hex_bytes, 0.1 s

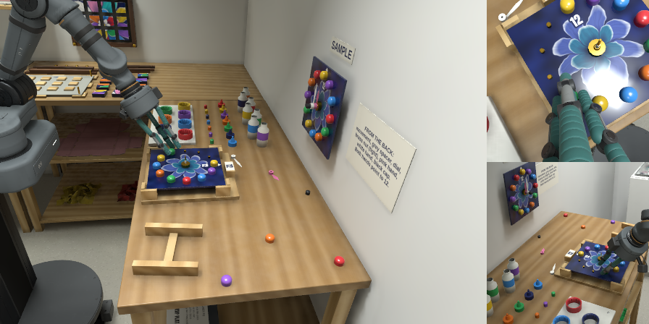R -196 532 933, 54 84 -8, 28 -27 -92, 28. Camera 591, 3 52 85, 100 -6 0

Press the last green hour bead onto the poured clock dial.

800800800800800800DA3
